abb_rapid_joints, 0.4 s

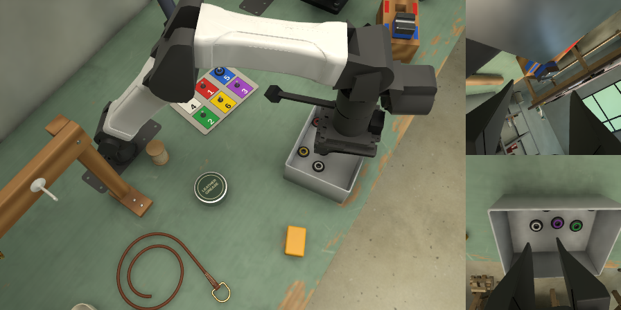R joints 28 39 58 78 88 8, 421 -93 92, 6 7 -100, -34 94 4, 34. L joints 8 -49 142 37 92 -46, 299 305 144, 76 -7 -65, 54 63 56, 75. Camera 501 -428 701, -30 33 -90, 82 57 -6
T_ROB_R: MoveAbsJ [28.2,39.5,57.6,77.9,88.2,8.5], vmax, fine, tool0;
T_ROB_R: g_MoveTo 33.7;
T_ROB_L: MoveAbsJ [7.8,-48.5,142.1,36.8,92.1,-46.0], vmax, fine, tool0;
T_ROB_L: g_MoveTo 75.0;

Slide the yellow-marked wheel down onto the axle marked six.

T_ROB_R: MoveAbsJ [29.6,39.9,61.3,76.8,88.8,21.6], vmax, fine, tool0;
T_ROB_R: g_MoveTo 34.1;
